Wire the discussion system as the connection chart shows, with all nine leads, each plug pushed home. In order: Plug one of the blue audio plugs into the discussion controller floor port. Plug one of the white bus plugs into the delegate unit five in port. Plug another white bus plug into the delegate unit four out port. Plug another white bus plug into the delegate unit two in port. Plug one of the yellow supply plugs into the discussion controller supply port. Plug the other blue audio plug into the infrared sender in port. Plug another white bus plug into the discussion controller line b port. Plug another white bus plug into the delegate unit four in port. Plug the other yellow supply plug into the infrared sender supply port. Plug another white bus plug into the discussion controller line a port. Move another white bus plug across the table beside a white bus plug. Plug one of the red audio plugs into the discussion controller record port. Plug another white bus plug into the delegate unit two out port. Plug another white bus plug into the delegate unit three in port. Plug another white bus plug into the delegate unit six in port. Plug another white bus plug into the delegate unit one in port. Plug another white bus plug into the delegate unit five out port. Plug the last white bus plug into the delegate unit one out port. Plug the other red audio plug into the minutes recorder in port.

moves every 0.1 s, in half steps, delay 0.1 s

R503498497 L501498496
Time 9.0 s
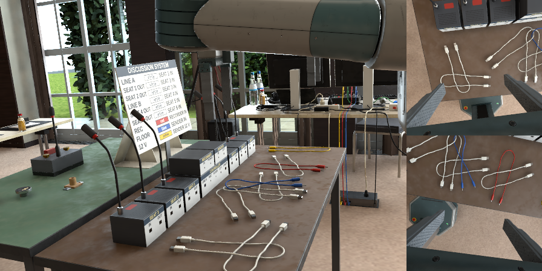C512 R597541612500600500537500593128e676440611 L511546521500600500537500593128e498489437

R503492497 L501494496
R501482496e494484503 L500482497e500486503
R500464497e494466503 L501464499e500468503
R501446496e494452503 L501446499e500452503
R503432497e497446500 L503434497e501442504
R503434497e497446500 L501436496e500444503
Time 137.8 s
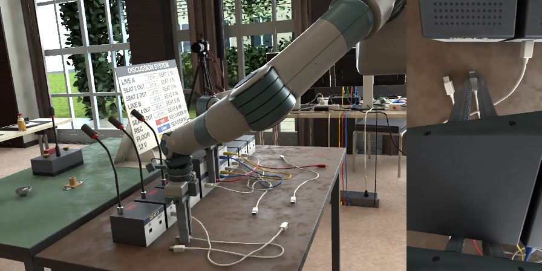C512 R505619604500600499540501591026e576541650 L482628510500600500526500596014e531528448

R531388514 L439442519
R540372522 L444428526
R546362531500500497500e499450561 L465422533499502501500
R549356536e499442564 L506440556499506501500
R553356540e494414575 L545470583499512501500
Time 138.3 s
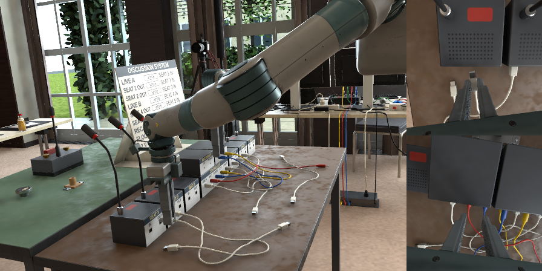C512 R511595608499600499540501591034e577535661 L472615515500600500527500596014e526523453

R564366549499500496500e501396591 L571496605500514500500
R578380560e514386603 L582508614500516500500
R597412575499500493500e539406608 L579514611500514500500
R613442585e566440607 L571518602501514499500
R623470592497498492500e589472601 L541528582501510499500
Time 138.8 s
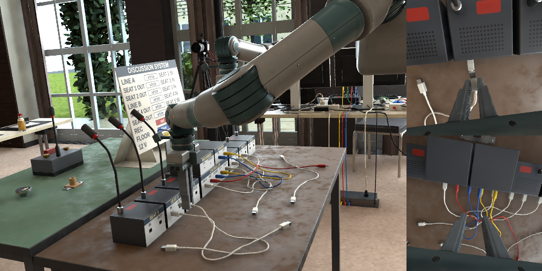C512 R526571620500600499540501591034e580516681 L485615536500600500537501593014e523527461

R627486596e606488598 L511534561
R628496597499500493500e617490595 L485530538
R628500597499500493500e626490589 L476520524501502501500
R628500597 L480508514
R628498597497500494500 L489502506
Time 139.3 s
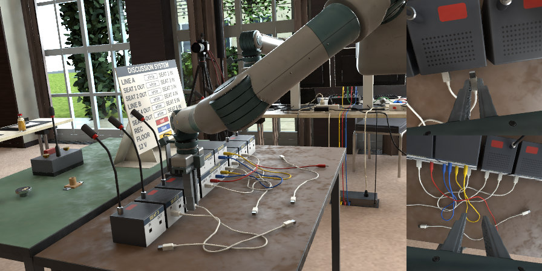C512 R551568639503600498540501592034e602512702 L486621546500600500540500592014e522532471

R628500597497500494500
R627502596499500493500
R624506596
R624510596499500493540
R621516593499500496540
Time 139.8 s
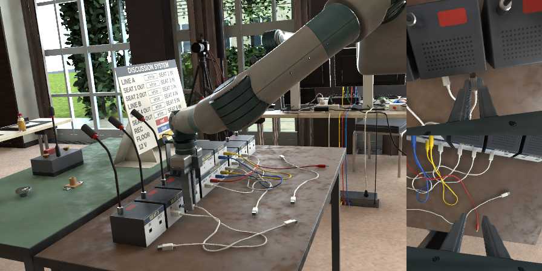C512 R577569660506600496540501592034e634507716 L485621547500600501540500591014e521532472

R616520588499500496540
R597520572500500497520
R574514556500500497500
R544508532 L501500499
hold
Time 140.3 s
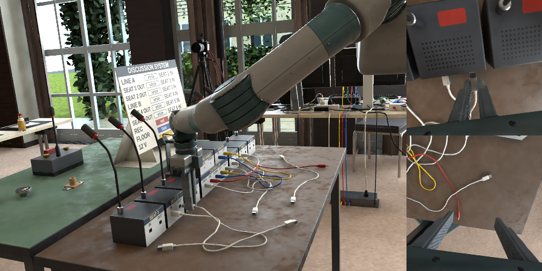C512 R598573676509600495540501592090e665498720 L485621547500600500540500591014e521532472

hold
hold
hold
hold
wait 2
R501498496 L500498497
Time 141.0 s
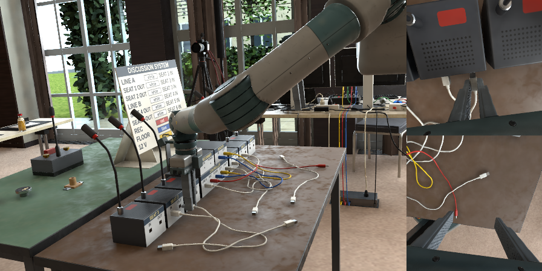C512 R599573677509599495540501592090e668497720 L485622547500600500540500591014e521532472

hold
hold
R500498497
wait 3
L499500499
L494500500
L490500502
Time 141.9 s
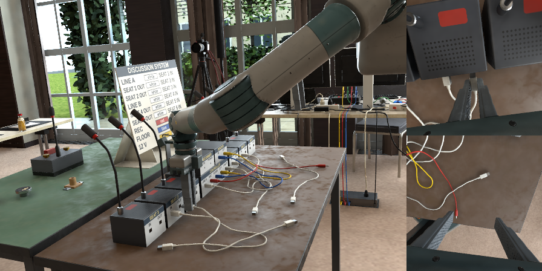C512 R599573677509599495540501592090e667497720 L485622547500600500540500591014e521532472

L489498503
L489498503
L487498504
L487498504
L486498506
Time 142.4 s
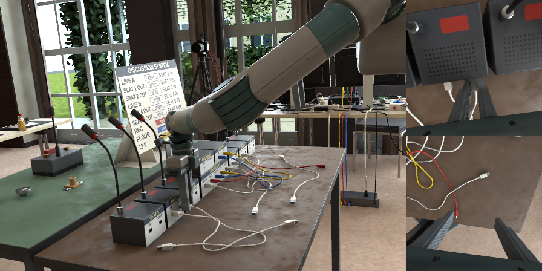C512 R599573677509599495540501592090e667497720 L482622548500600500540500591014e521532474

L483498506
L485498507
L482498507
L479498507
L479498507
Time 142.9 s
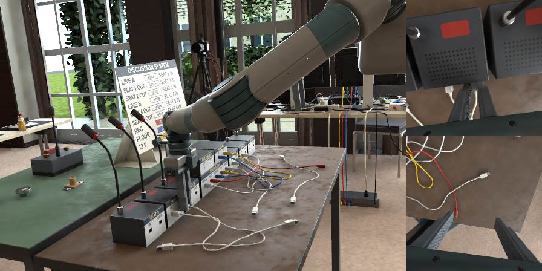C512 R600573677509599495540501592090e667497720 L481622548501600500540500591014e520532476

hold
hold
hold
hold
L493498501
L500498500501500504512
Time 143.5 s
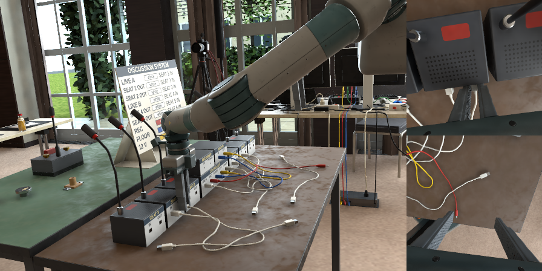C512 R600573677509599495540501592090e667497720 L480622549501600500541500591014e520532478

L501498499
hold
hold
L507494496
L508474494
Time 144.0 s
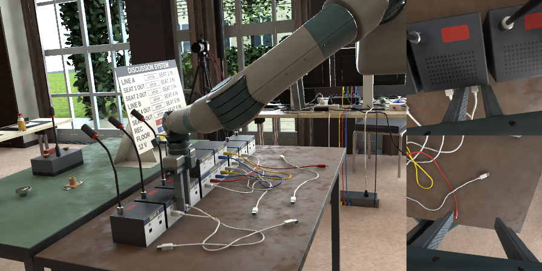C512 R599573677509599495540501592090e667497720 L480622549500600500541500591026e520532476

L508452489500498500508
L501442462500490500500
L491444429500482500500e502462441
L478460394500474500500
L470476373500468500500
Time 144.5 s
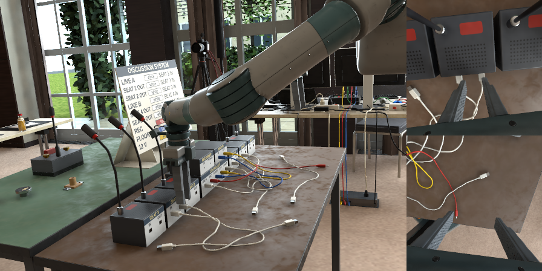C512 R599573677509599495540501592090e667497720 L480613542499600500535500594034e520528470

L464488362501464499500
L462492359501464499534
L462492362500464500500
L463492369500466500500
L470492393500472500500
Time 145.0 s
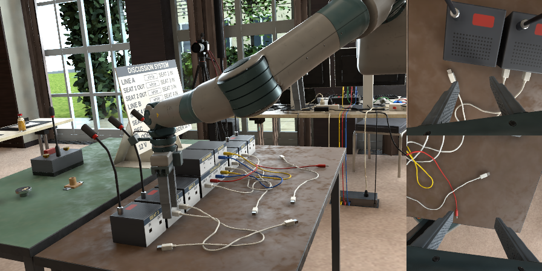C512 R599573677509599495540501592090e667497720 L472610513500600500510500599068e526522452

L478494417500480500500e511480469
L490496451499488501500
L494496475499494501500
hold
hold
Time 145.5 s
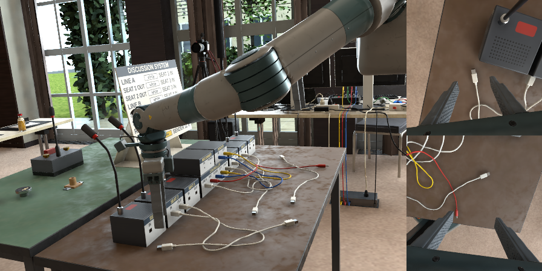C512 R599573677509599495540501592090e667497720 L468609500500600500498500600068e529518445

hold
L510518501499498499466
L517540503
L520566503499496499500
L517578503500496500500
L511576503
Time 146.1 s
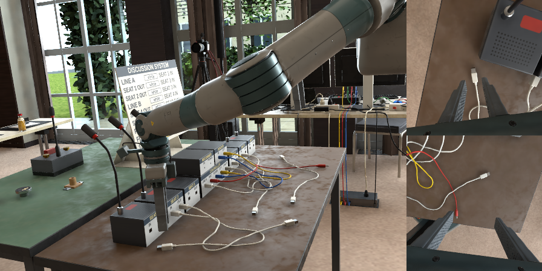C512 R599573677509599495540501592090e667497720 L470615500500600500497501600034e529521446

L508566500
L503548500
L501534499
L501518499
L503508500500500500466
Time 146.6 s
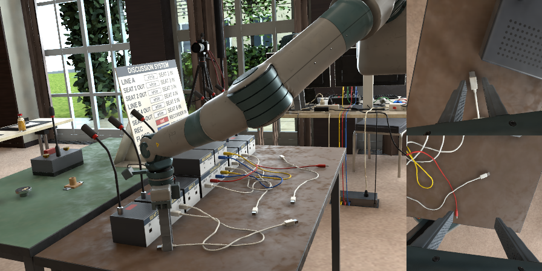C512 R599573677509599495540501592090e667497720 L471628501501600500495500600034e530527450

hold
hold
hold
R500502500500502500478 L501496499
R493518507500516500500 L501474499500502500500
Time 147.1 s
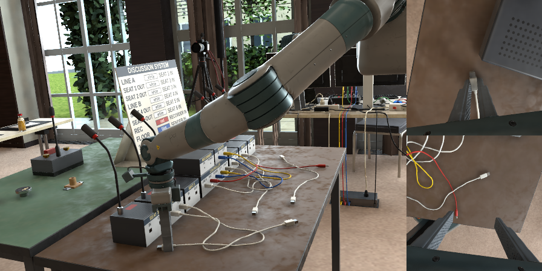C512 R599573677509599495540501592090e667497720 L471629501501600500495500600014e530528450

R482540516501532501500 L501452501500508500500
R466568529503556506500 L502442510500530500500
R455590537504572507500e483530495 L503448520500554500500e486472497
R448604544507586507500 L499470527500568500500
R444610549507592507500 L495490528500568500500
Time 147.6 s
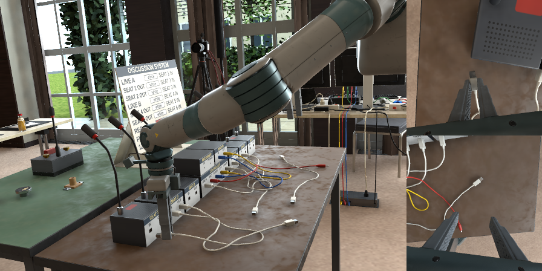C512 R593585681506600494567500574068e666501720 L471621503500600500515500599014e529524448

R444610549509590506500 L485504524500548500500
R450602546509586506500 L478508517
R458584537509570506500 L480504512
R471562527507554504500
R482536516506532503500
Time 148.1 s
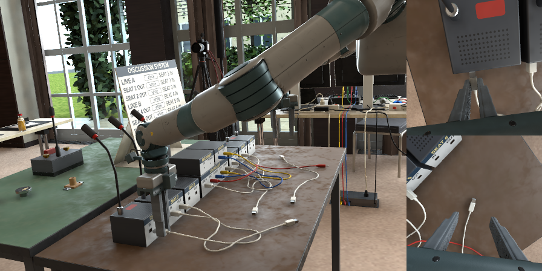C512 R582606691501600498597500523068e660511717 L467622507500600500540500591014e526524453

hold
R499504501501506501500
hold
hold
hold
L500500500
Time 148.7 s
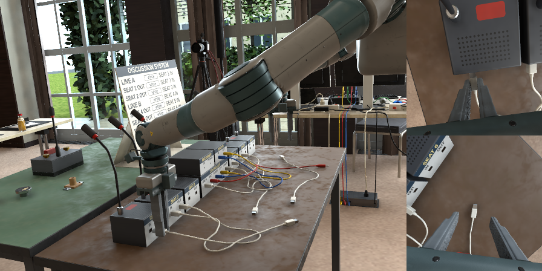C512 R581610692500600500599500512068e658515716 L467622507500600500540500592014e526524453

L496498501
L492498503
L487498504
L487498507
L487498507
L486498506
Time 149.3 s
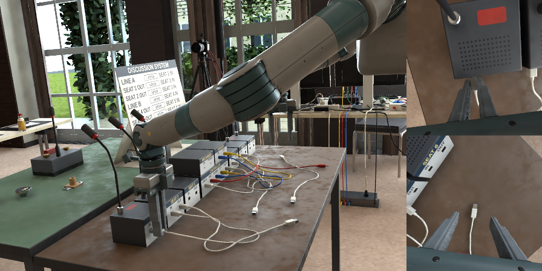C512 R581610692500600500599501512068e658514716 L465622508500600499540500592014e525524455

L485500507
L483500506
L485500507
L480500509
L479500510
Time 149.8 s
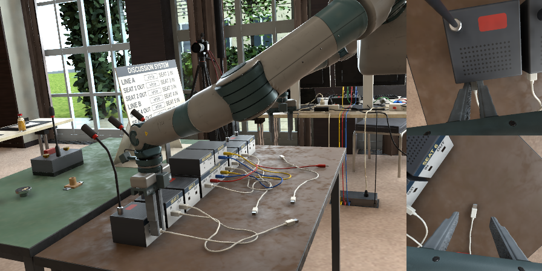C512 R581610692499600500599501513068e658515716 L464621508501600499540500592014e524525457

L480500509
hold
hold
hold
R499520493500500500466
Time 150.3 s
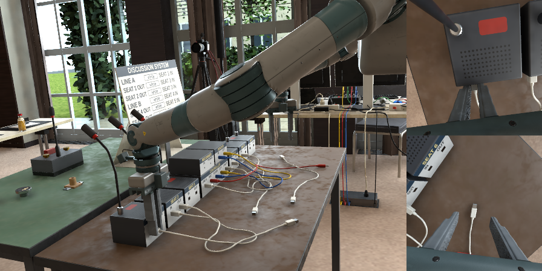C512 R581609692499600500599501513068e658515716 L463621509502600499540501592014e523525459

R500540489
R501566484
R501578487
R500576492
R500566494
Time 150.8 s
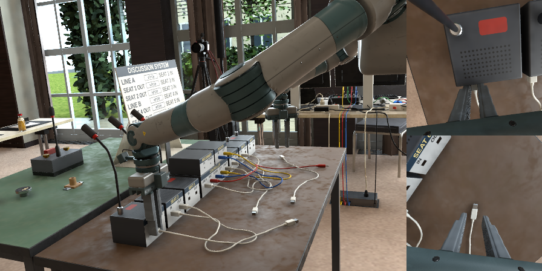C512 R581618690500600500599500513034e656520714 L463621509502600499540501592014e523525459

R499550499503500500500e487520490
R500536497
R500520500 L493500504
R500508500500500500466 L500500500501500504512
L501500501
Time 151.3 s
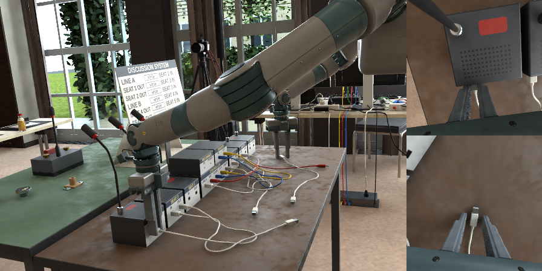C512 R581629690500600500599500513034e654524712 L463621509502600499540501592014e523525459

L506500497501500501500
hold
R504494499 L507492496
R501470499 L508472497
R497446503500494500500 L517450500500496500508
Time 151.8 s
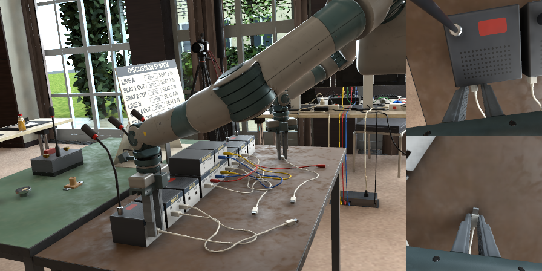C512 R581629690500600500599500512014e654524712 L463621509500600499540500592026e524525457

R483432514500474500500 L543440514500478500500
R471436527500448500500 L574446530500456500500
R451454539500420500500 L604464551500434500500e517498472
R438476552500400500500 L622480564500418500500e518510481
R431492559500390500500 L632490571501410499500
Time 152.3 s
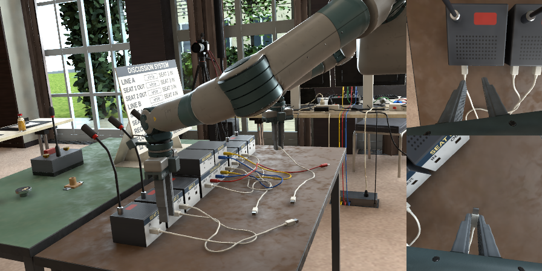C512 R576618694499600500593500537014e653519715 L473612513500600500521501598034e526522451

R430500560501392501500 L635494573501408499500
R434510553501410501500 L635494573501406499500
R438518543503432500500 L635496573501406499500
R447520532503460500500 L635494573501406499500
R455516523 L637496572501406499534
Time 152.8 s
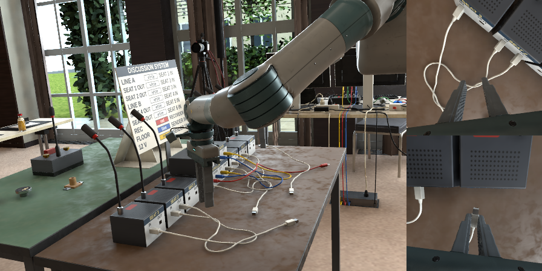C512 R562619705500600499548501588014e641519713 L500610528500600500456500590034e531528450

R472510514501494501500 L632494571501408499500e517566542
Re480500497 L627496568501412499500e519568549
L605494555501426499500
L581496543501444499500
L547496523500466500500
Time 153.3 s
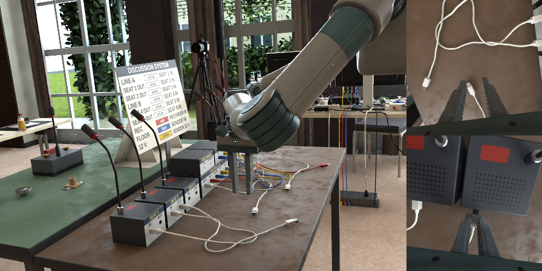C512 R556622709500600500541500591014e635520712 L527610543500600500411500546034e535542458

L523498511
hold
hold
hold
hold
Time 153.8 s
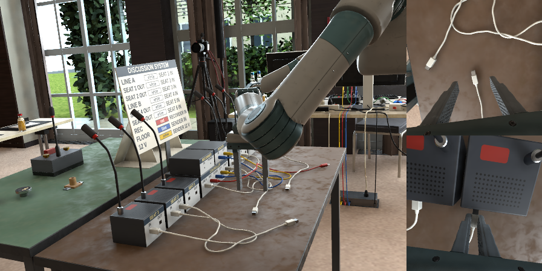C512 R556622708500600500541500591014e634520712 L533609546500600500405500532068e537546461

hold
R499496499
R494496500
R490496502
R489496503
R487496504
R487496504
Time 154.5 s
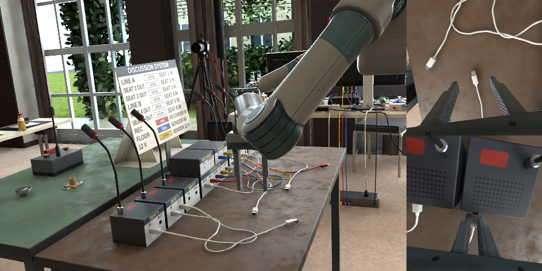C512 R554622709500600500541500591014e633520711 L532609546500600500405500532068e537546461

R487496504
R484496504
R483496506
R480496506 L501500499
R480496506
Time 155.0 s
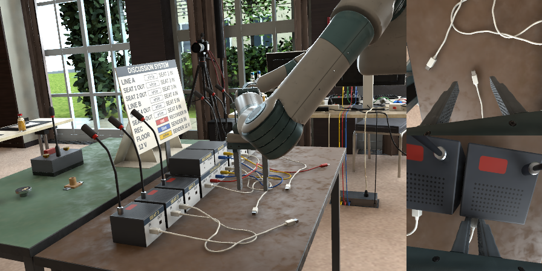C512 R553622710501600499541500591014e631521711 L533609546500600500405500532068e537546461

R480496506
hold
hold
hold
L503518508500494500466
L507540518500490500500
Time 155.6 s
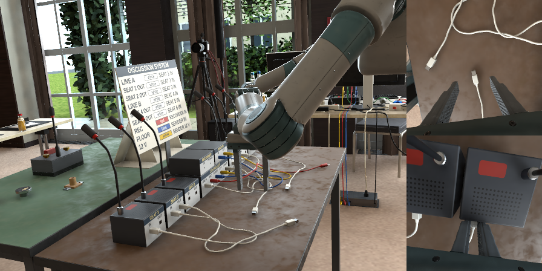C512 R551622710501600499541500591014e629521710 L533609546500600500405500532068e537546461

L510564524499488499500
L509578523500488500500
L506578514
L503568506e519520510
L501552501
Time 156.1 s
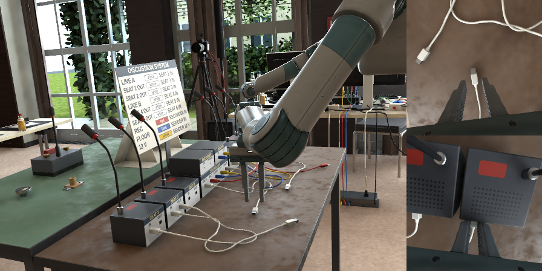C512 R551622710501600499541500591014e629521710 L534622550501600500403501525034e541553466

R490496502 L500536500
R494496500 L500522500
R499496499501500504512 L499510499500500500466
hold
hold
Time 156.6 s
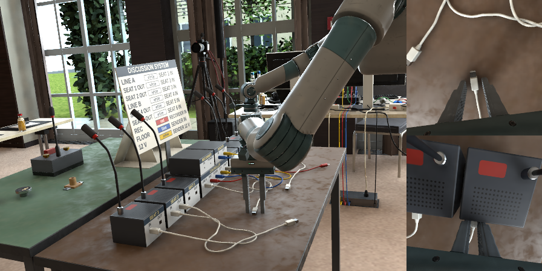C512 R551622710500600500541500591025e629521710 L534630550500600500403500525022e543555466

hold
R503492497 L503494497
R508472494 L503474497
R513448487500496500508 L500448500500502500500
R518440456500484500500 L490428502500514500500
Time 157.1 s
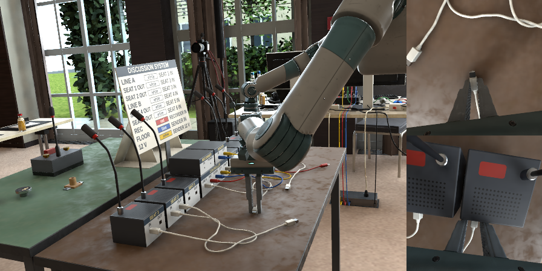C512 R551620710500600500541500591026e630520711 L534629550500600500403500525014e543554466

R522448421500470500500 L479422504500532500500
R523466385500454500500 L459442508500560500500e445452511
R522480365500446500500 L442466511500584500500
R519490354499440499500e477508492 L428486514500600500500
R522494348499438499500e466512486 L424494515501608499500
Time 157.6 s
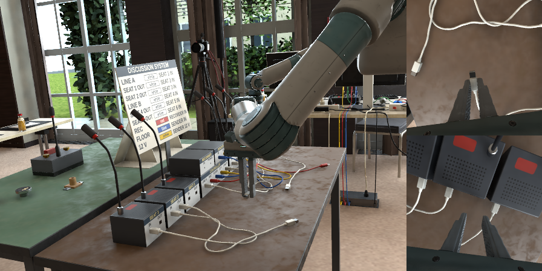C512 R555611694499600500519500598034e634517713 L528616552500600500415500552014e534547467

R521496347499438499500 L421496518500612500500
R524496347499438499500 L422498516500612500500
R524496347499438499500 L422498516500612500500
R524496347500438500500 L422498516500612500500
R522496348500438500500 L424500518501606501500
